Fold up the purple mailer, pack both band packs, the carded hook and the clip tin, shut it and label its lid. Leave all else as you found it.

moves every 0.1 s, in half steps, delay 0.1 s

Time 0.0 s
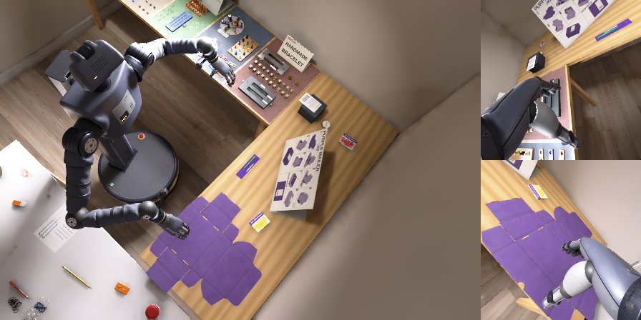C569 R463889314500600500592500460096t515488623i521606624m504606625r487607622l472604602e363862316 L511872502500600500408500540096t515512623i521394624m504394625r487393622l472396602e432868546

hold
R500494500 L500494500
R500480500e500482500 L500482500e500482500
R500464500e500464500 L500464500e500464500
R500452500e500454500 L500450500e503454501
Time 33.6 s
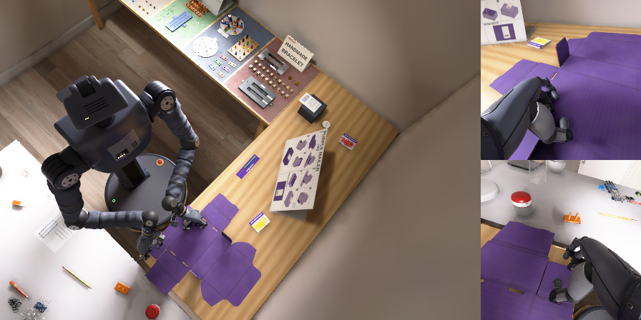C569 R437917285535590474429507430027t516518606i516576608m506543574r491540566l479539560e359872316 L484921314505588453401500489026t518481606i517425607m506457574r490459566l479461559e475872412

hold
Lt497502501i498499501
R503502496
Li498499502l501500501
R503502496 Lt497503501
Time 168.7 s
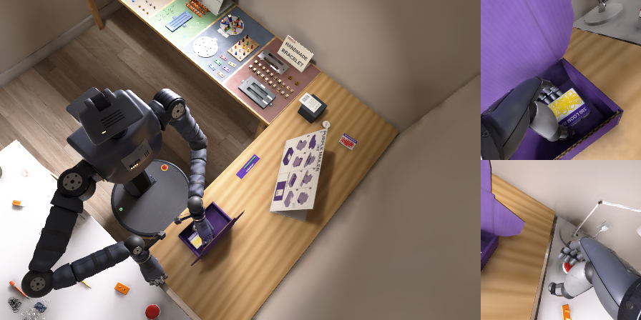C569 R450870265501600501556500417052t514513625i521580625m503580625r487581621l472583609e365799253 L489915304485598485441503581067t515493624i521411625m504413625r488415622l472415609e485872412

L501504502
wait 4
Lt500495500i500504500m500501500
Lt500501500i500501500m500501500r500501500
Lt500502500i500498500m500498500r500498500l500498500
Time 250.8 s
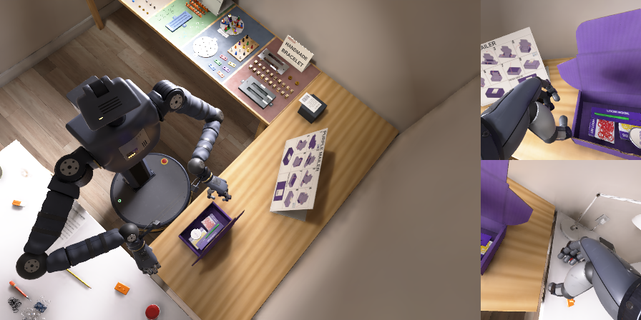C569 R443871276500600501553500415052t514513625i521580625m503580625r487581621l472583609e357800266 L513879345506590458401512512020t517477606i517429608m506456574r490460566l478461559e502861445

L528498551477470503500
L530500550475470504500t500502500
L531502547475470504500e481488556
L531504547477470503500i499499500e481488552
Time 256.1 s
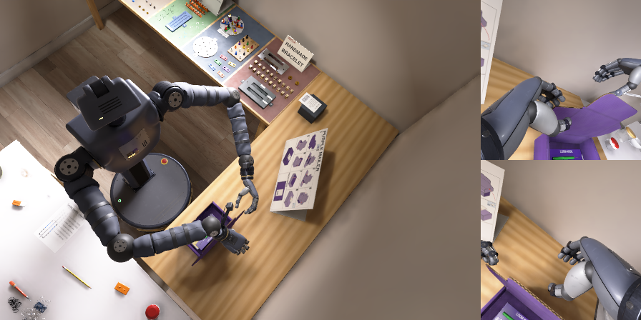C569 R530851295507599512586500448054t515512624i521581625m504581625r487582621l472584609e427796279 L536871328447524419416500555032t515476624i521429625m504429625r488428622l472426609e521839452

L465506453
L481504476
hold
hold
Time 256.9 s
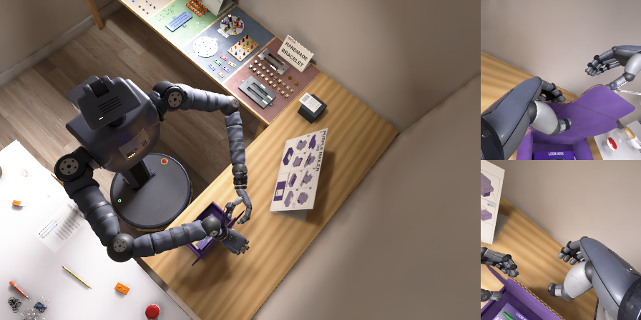C569 R530851295507599512586500448054t515512624i521581625m504581625r487582621l472584609e427796279 L530872320447524419416500555033t515477625i521429625m504429626r488428622l472426609e520843447

L487502484t500498500i500501500r500504500l500504500
Lt500491498i500504499m500503499
Lt500497500i500502500m500501500
Lt501491498i500506499m500503499l500501500
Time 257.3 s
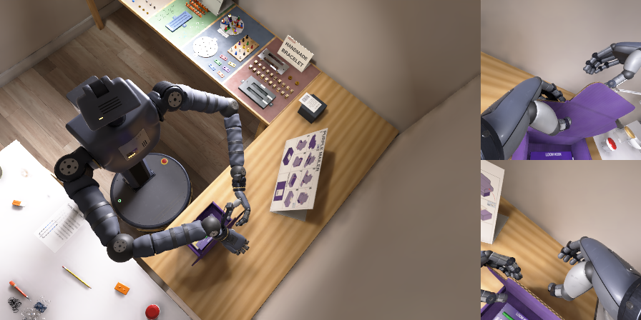C569 R530851295507599512586500448054t515512624i521581625m504581625r487582621l472584609e427796279 L528872317447524419416500555026t515472624i521432625m504431625r488432622l472430609e520844446

Lt500500501i500500501m500501500
Lt500502500
Lt499503500i500499500r500503500l500503500
Lt500494499i500505499m500502500
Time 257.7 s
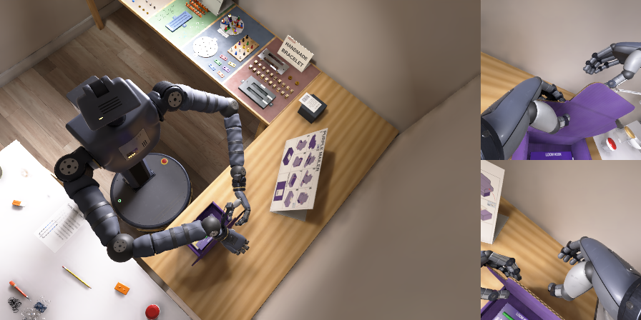C569 R530851295507599512586500448054t515512624i521581625m504581625r487582621l472584609e427796279 L528872317447524419416500555024t515471624i521433626m504432625r488432622l472430609e520844446

Lt500500501i500502499m499500500
Lt501493499i500505499m500501500
Lt500503501i500500501m500502501
Lt500496499i500501500m500501500
Lt499501501i500500501m500502500r500502500l500503500
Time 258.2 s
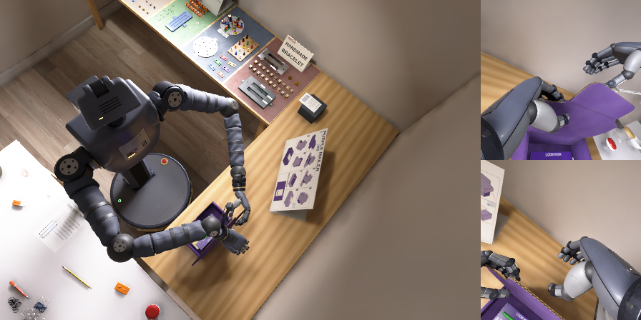C569 R530851295507599512586500448054t515512624i521581625m504581625r487582621l472584609e427796279 L528872317447524419416500555018t515468624i521437625m504434626r488435622l472433609e520844446

Lt500498499i500502499
Lt501491498i500505499m500503499r500502500
Lt502483494i499510497m500506498
Lt501486496i500507498m500505499r500503500l500503500
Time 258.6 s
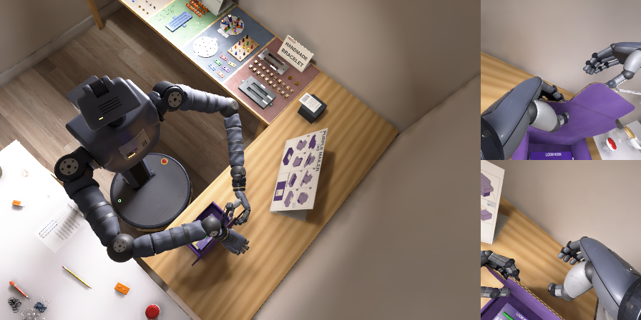C569 R530851295507599512586500448054t515512624i521581625m504581625r487582621l472584609e427796279 L528872317447524419416500555005t516460622i521442624m504438624r488437622l472436609e520844446

Lt501488495i500507498m500504499r500505500l500505500
Lt501491496
Lt501490496i499508497m500503499r500504500
Lr500503499l501502499
Li499508497r500503499
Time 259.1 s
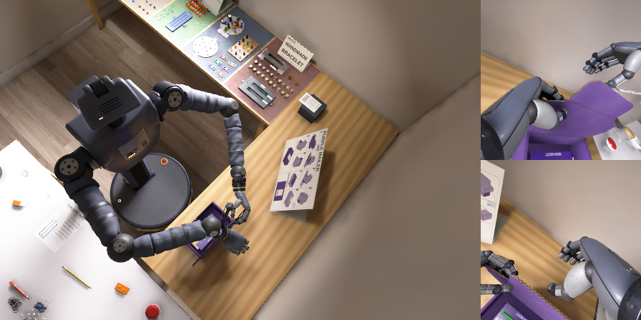C569 R530851295507599512586500448054t515512624i521581625m504581625r487582621l472584609e427796279 L528872317447524419416500555000t516457621i521443624m504442624r488442622l472440610e520844446

R499500503 Lt501489496r500503499
R496500504 Ll501500500
R487500513 Li500509498l500499500
R472500525501500502500e486490489 Lt501488495i500509497
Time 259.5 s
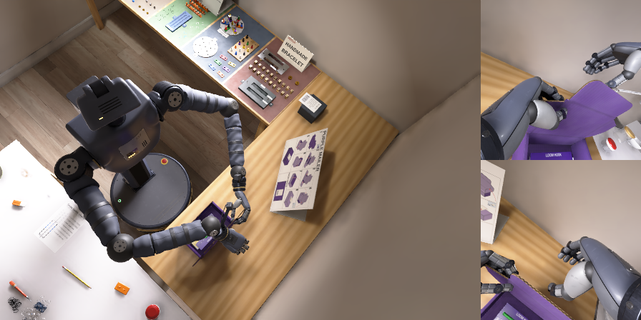C569 R529852296507599512586500448054t515512624i521581625m504581625r487582621l472584609e426796279 L529872317447524419416500555000t516456621i520443624m504442624r487442622l473440609e520844446

R463502534502500504500e486490489 Li500510497m500503500
R462510535504500507500e488496490
R463520534505500511500t500499501e493502495 Li500508497
R467530532506500513500t500498501e496506497 Lt502485494i500506497m500501499r501504498
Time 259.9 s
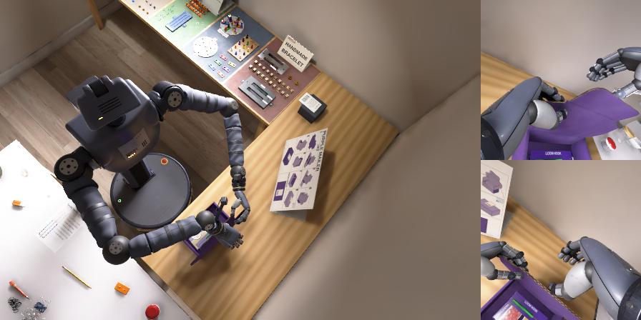C569 R522852302504599514585504448051t515515624i521581625m504581625r487582621l472584609e424795277 L528872318447524419417500555000t515459622i521446624m504443624r487441622l472438609e520844446

R472544530510500515500t500495501 Li500504498
R479558524512500519500t500492501 Lt503484494i499503499
R484560517513500521500t500491501i500498500m500498501r500498500l500498500 Lt505483493i499501500
R489554510509500518500 Lr500505498
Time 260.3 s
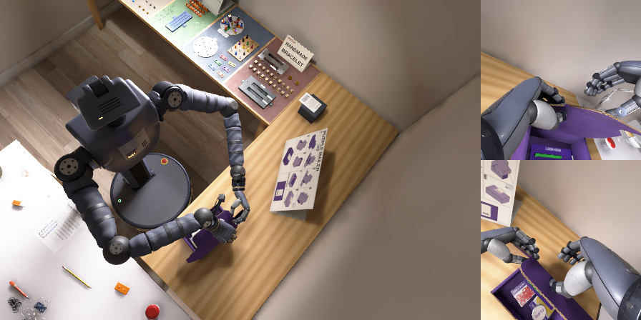C569 R516860308493598521584517449048t516518624i521581625m504581625r487582621l472584609e425799278 L528873318446524419417501555000t513461623i521448623m504443624r488440623l472436610e520844446

R493542504505500511500t499498500i500499500m499500500r500496500l500496500 Lm500500501
R495534503504500507500t500505499i500497500m500499499 Lt506481492
R495526503t500515497i500494499m500497499
R496516502501500502500t501522496i500490499m500495499r500499500 Lm500501499
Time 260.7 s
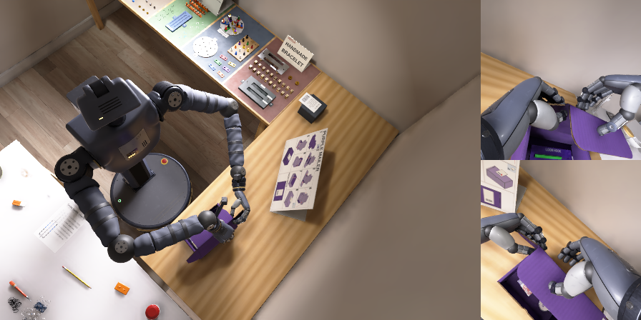C569 R514867309485596525582526450046t515518624i521578625m504579625r487578622l472580609e427802280 L528872317446524419417501555000t514460623i520447624m504442625r487439623l472436610e520844446

R500508500t500496501i500500501m500498501 Li500503499m500502499
Rt501490502i500502501 Lt505484493i500506498m500503498
Rt501487502 Lt505484494
Rt500492501
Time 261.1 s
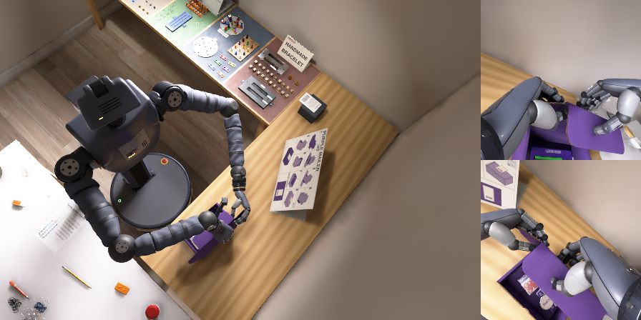C569 R514868309485595526582527450044t515518624i521576626m504577626r487578622l472580609e427802280 L528872317447524419417501555000t515458622i521446624m504442624r487440622l472437609e520844446

Rt500495500
Rt499498500 L500502500
hold
Ri500498500m500499500r500498500l500498500
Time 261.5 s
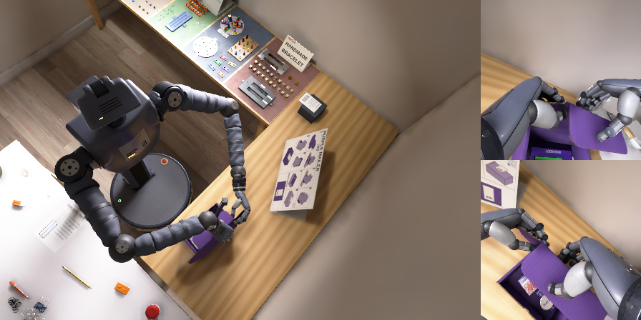C569 R514868309485595526582527450050t516512625i521577626m504577626r487578622l472580609e427802280 L528872317447524419417501555000t515458623i521446624m504442624r487440622l472437609e520844446

Rt500509499i500495499m500497499r500493500l500493500 Lt505483493
hold
Rt500509499r500495500l500495500 Lt505486494i500505498m500502499
Rt500508499i500495499m500499500r500497500l500497500 Lt505489496i500503499m500502500
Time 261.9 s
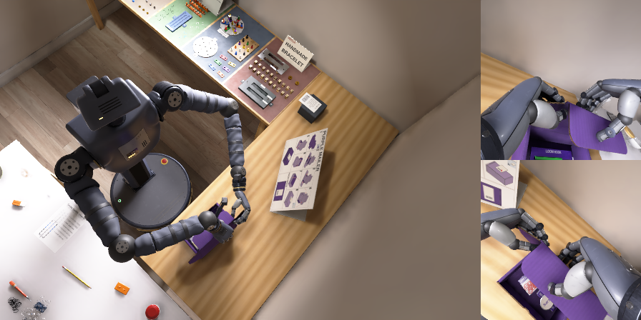C569 R514868309485595526582527450046t516514624i521575625m504574625r487571622l472573609e427802280 L528872317447524419417501555000t515458623i521446624m504442624r487440622l472437609e520844446

Rm500499500 Lt504492497i500502499m500501500r501504498l500502500
Lt501497499i500501500r500501499l500501500
Lt499500500i499500500m500500499r500499500l500499500
Rt499504500i500497500 Lt500501500i500499500m500498500r500498500l500498500
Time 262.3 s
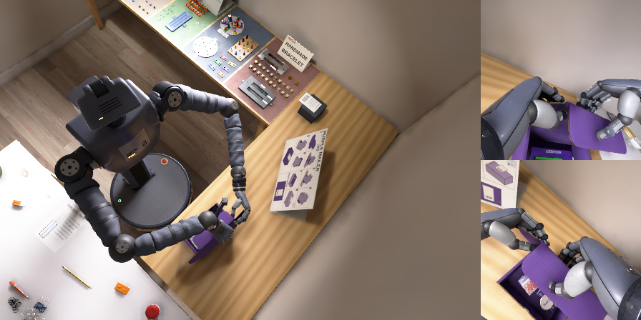C569 R514868309485595526582527449043t516516624i521575625m504573625r487569622l472571609e427802280 L529872317447524419417501555001t516459623i521445625m504442625r487439622l473436610e520844446

Rt499502500i500498500 Lt500499500i500500499m500500499r500500501l499500500
R499504498499498498500t500501500i500499500 L504500504t500501500i500499500m500499500r500499500l499499500
R499508498498498496500t499502500i501500500m500501500r500503500l500503500 L513500512t500502500i500497500m500497500r500498500l499497500
R501514497497500495500t499510499i500497500m500499500r500500501l501500500 L522500522t500509500i500493501m500494501r500496499l500496500
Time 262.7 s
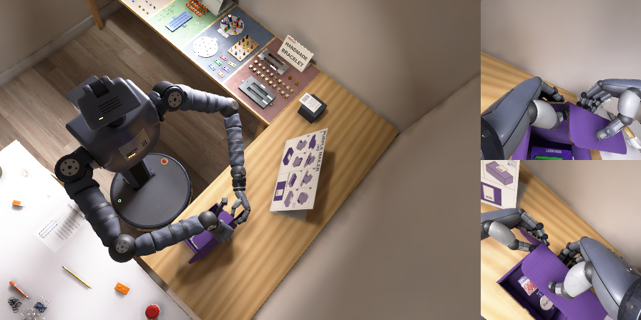C569 R514868309485596525583526450044t516515624i521575625m504573625r487569622l472571609e426803279 L529873318447524419416500555004t515461623i521444624m504441624r487438623l472435610e520843446

R501518497496500493500r500499500 L529500530t500510501i500493501m500496501r500497499l500495499
R500518496494500492500 L522500522t500507501l500499500
R502516495495500494500t500507499i500497499l500499500 Li500497500
R502514495496500493500e494500496 Lt500501500l500503500
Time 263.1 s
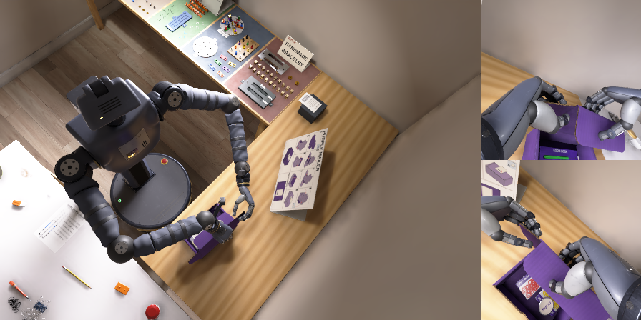C569 R515871309490597522584520449039t515519624i521573625m504572625r487569622l473571609e425804279 L533873323447524419416500555018t515470624i521437625m504436625r487434622l472430609e521841449

R501514493496500493500 Lr500501500
R502512495497500495500 L500500500
R502512495497500495500 Ll501502500
R504510494497500495500
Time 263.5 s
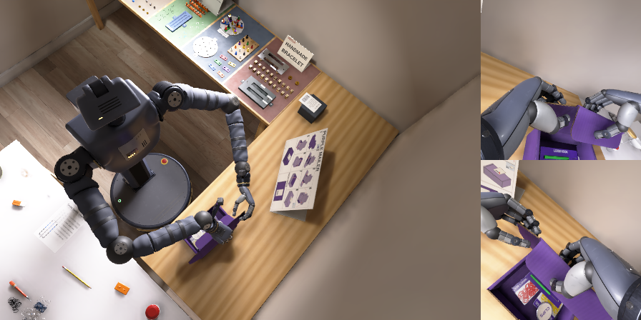C569 R515873308494598520585516449036t516521624i521571624m504572625r487569622l473571609e424804278 L533873323447524419416500555020t515470624i521436625m504436625r487435622l472432609e521841449

R504508494496500496500
R502508495496502496500
R502508495497500495500
R501506493497500495500 Ll500502499
